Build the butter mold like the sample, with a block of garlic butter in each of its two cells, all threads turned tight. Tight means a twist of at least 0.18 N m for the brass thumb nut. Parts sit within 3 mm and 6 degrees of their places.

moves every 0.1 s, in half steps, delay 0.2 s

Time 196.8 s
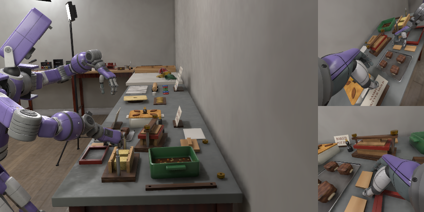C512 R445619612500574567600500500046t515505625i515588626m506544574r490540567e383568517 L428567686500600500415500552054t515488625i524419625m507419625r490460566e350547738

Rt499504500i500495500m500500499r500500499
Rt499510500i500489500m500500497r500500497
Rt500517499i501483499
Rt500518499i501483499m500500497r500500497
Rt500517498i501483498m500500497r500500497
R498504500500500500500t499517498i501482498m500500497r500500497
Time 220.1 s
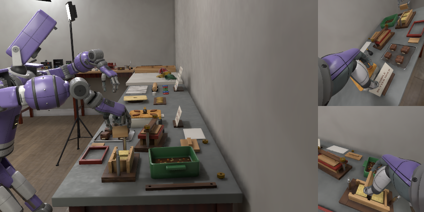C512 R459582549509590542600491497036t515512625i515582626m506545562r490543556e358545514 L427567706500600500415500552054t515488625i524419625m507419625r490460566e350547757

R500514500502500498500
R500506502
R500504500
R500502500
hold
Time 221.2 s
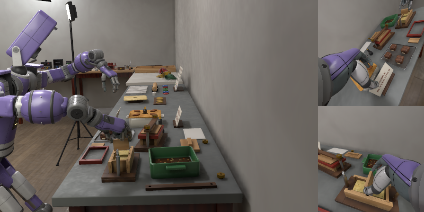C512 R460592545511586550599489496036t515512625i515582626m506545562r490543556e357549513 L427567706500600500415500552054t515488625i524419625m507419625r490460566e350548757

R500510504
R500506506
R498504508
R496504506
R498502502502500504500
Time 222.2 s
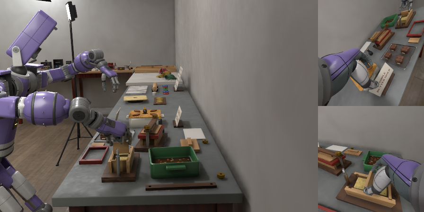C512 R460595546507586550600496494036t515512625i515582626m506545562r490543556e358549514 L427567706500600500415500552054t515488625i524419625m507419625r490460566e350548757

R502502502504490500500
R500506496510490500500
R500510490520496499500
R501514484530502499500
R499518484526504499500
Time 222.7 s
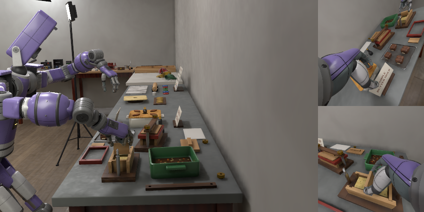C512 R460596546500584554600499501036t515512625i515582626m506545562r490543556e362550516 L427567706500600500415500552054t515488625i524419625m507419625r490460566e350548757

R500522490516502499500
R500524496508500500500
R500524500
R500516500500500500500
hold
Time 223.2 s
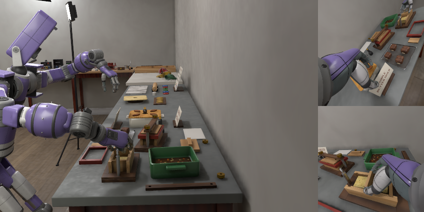C512 R460601544501574567600499499036t515512625i515582626m506545562r490543556e363556517 L427567706500600500415500552054t515488625i524419625m507419625r490460566e350548757

hold
hold
R500498500t500508499i500491499
R500496500t501500500i500499500
Rt500499500i500501500
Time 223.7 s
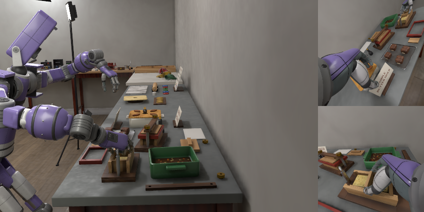C512 R460602544502574567600499499037t515512625i515582626m506545562r490543556e363556517 L427567706500600500415500552054t515488625i524419625m507419625r490460566e350548757

R500496500t500499500i500502500
R500484500t500499500i500502500
R500468500t500498500i500503500e496480498
R500452500496504502500t500494500i500505500m500499504r500499504
R500446504488508504500i500504500m500498507r500498506
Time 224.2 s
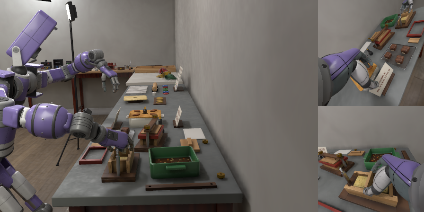C512 R461601544502574567600499499040t515510624i515585625m506545562r490543556e363556517 L427567706500600500415500552054t515488625i524419625m507419625r490460566e350548757

R497448522472518511500t500496500i500502500m500499508r500498508
R498450546457528514500t500503500i500498500m500500509r500499507
R501464574449534514500i500496500m500500506
R502488590449536514500i500496500
R505512584449536514500t500504500i500496500
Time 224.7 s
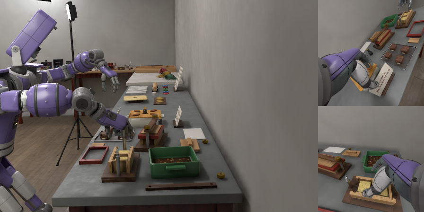C512 R460588550504588548599504484045t515506625i515588626m506544572r490540565e360546515 L427567706500600500415500552054t515488625i524419625m507419625r490460566e350547757

R505530566449536514500i500496500
R504550538455532512500t500503500i500496500e574478557
R503558518462526508500t500503500i500495500e562490553
R502548504478516507500t500503500i500495500
R500528500492508504500t500503500i500495500
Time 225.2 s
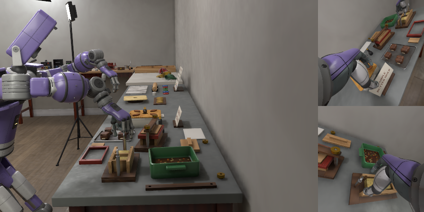C512 R461595565502600507589502454037t515511625i515582626m506543574r490541566e376537526 L427568706500600500415500552054t515488625i524419625m507419625r490460566e350547757

R500510498t500503500i500495500
R500508500t501504500i500495500
Rt501504500i500494500
R500502500t501504500i500494500
Rt500504500i500494500
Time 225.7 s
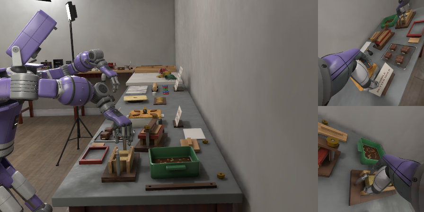C512 R461600565500600500586500449028t515516625i515574626m506543574r490541566e381537530 L427567706500600500415500552054t515488625i524419625m507419625r490460566e350547757

Rt500504500i500494500
Rt500505500i500494500
Rt500505500i500494500
Rt499505500i500494500
Rt500505500i501494500
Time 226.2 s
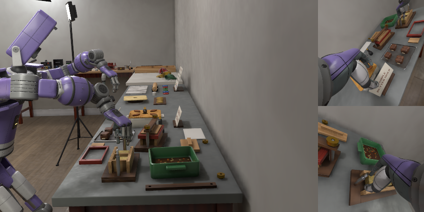C512 R461600565500600500586500449019t515521625i515567626m506543574r490541566e381537530 L427567706500600500415500552054t515488625i524419625m507419625r490460566e350547757

Rt500505500i501494500
Rt500505500i501494500
Rt500505500i500494500
Rt500505500i501494500
Rt500506500i501494499
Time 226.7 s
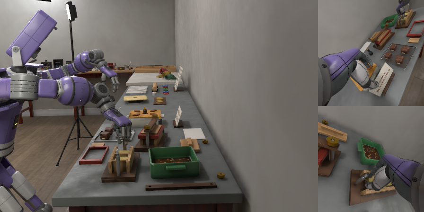C512 R461600565500600500586500449006t515529625i516557626m506543574r490541566e381537530 L427567706500600500415500552054t515488625i524419625m507419625r490460566e350547757

Rt500506500
Rt500506500
Rt500506500
Rt500506499
Rt500504499
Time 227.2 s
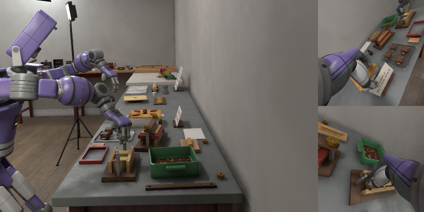C512 R461600565500600500586500449000t515537625i517550625m506543574r490541566e381537530 L427567706500600500415500552054t515488625i524419625m507419625r490460566e350547757

Rt500505498i500495499m500500499r500500499
Rm500500497r500500497
R500514500
R502528502500498500500m500500497r500500497
R502536502m500500497r500500497
R502530500m500500497
R500520498
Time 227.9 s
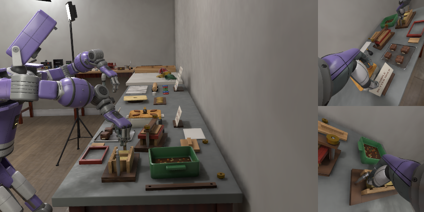C512 R461602565500600500586500450000t515539624i517551625m506543572r490541563e381539531 L427567706500600500415500552054t515488625i524419625m507419625r490460566e350547757

R500510496
R500504494r500501500
R498502492i501497499
hold
R500500498
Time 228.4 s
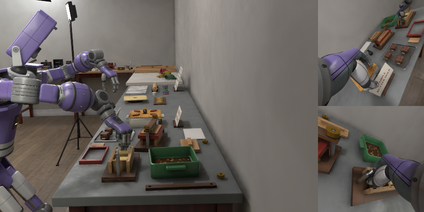C512 R461608564500600500587500450000t515539624i517550625m506543569r490541561e381541531 L427567706500600500415500552054t515488625i524419625m507419625r490460566e350547757

R502496502
R500490504
R500474506
R500462504e496478500
R500464500
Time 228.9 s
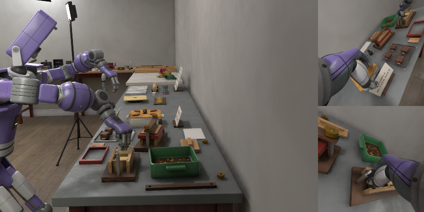C512 R461607564500600500587500450000t515539624i517551625m506543569r490542561e381541530 L427567706500600500415500552054t515488625i524419625m507419625r490460566e350547757

R500476500
R500488500
R500492500
R500496500t500504499
hold
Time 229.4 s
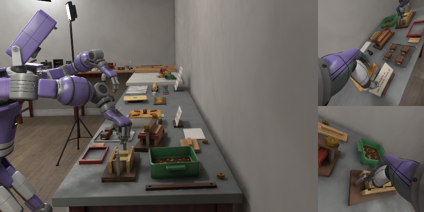C512 R461600564500600500587500450000t515539624i517551625m506543569r490542561e380537530 L427567706500600500415500552054t515488625i524419625m507419625r490460566e350547757

hold
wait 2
R498518498
R498536496
R498542496t500503499i500497499
R498532498
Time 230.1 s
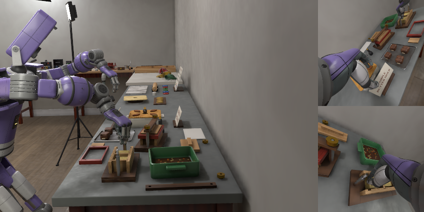C512 R461602564500600500587500450000t515539624i517551625m506543569r490542561e380537530 L427567706500600500415500552054t515488625i524419625m507419625r490460566e350547757

R498520498
R498510496
R500504494t501503498
R500502492
R500500494
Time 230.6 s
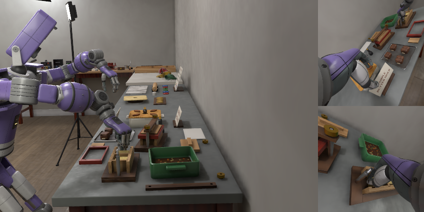C512 R460608563500600500587500450000t515539624i517551625m506543569r490542561e381541530 L427567706500600500415500552054t515488625i524419625m507419625r490460566e350547757

hold
R500494502
R500486504
R500470504e500482502
R500458504
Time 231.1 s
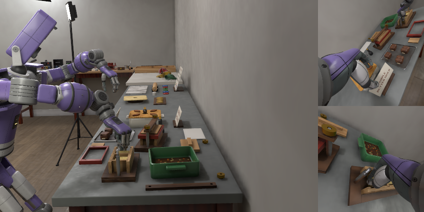C512 R460607562500600500587500450000t515539623i517551625m506543569r490542561e380541529 L427567706500600500415500552054t515488625i524419625m507419625r490460566e350547757

R500464502
R500476500
R500490500t500504499
R500494500
hold
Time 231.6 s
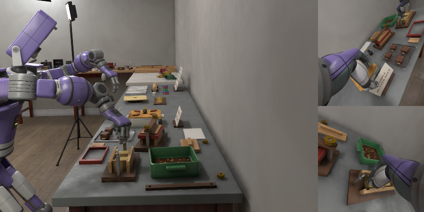C512 R460599563500600500587500450000t515539623i517551625m506543569r490542561e380537529 L427567706500600500415500552054t515488625i524419625m507419625r490460566e350547757

R500498500
hold
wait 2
R489474520494494502500t501500500i500502500
R476446541486488503500t500484502i499519503m500500502r500499502
R463420565480484505500t500467501i498532502m500500505r500499505e509450522
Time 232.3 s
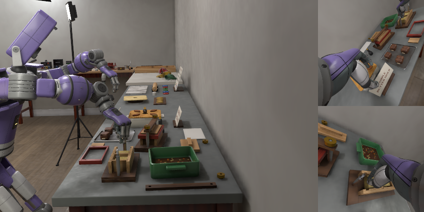C512 R460599563500600500587500450000t515539624i517551625m506543569r490542561e379537529 L427567706500600500415500552054t515488625i524419625m507419625r490460566e350547757

R455414576478482507500t500463500i499539500m500500506e515444533
R450418586478480507500i499528498m500500503e516442539
R446438592478480507500m500500501e524448551
R440460602476480507500e532456561
R434486607476480507500e537462574
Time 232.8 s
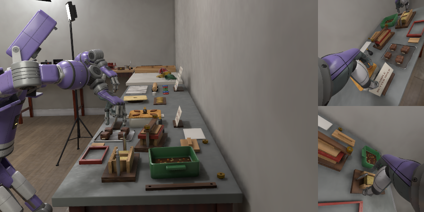C512 R452583576498599486592497461042t515507625i515585627m506543574r490541565e382526535 L427568706500600500415500552054t515488625i524419625m507419625r490460566e350547757

R436514605476480507500i500499499e543476582
R442538596478480507500t500501500e544490590
R448566586478480509500e546510588
R455588576478480509500e546526592
R457602574478480507500
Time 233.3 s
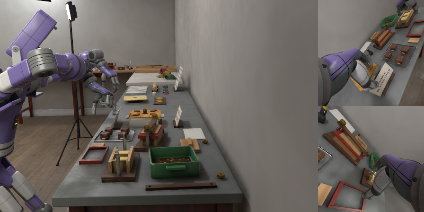C512 R435579603498593463598495481053t515500624i515593625m506543574r490541566e392518555 L427567706500600500415500552054t515488625i524419625m507419625r490460566e350547757

R459604566478480505500
R468594551484484505500
R481572529490490504500
R491548514
R498528504e504512512
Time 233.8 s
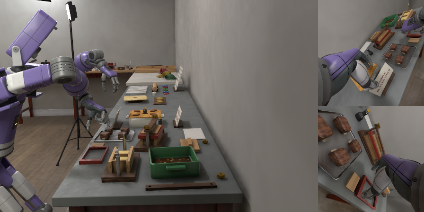C512 R424603620500584445600499498053t515500624i515593625m506543574r490541566e402529579 L427568706500600500415500552054t515488625i524419625m507419625r490460566e350547757

hold
hold
hold
R502524500
R502544500
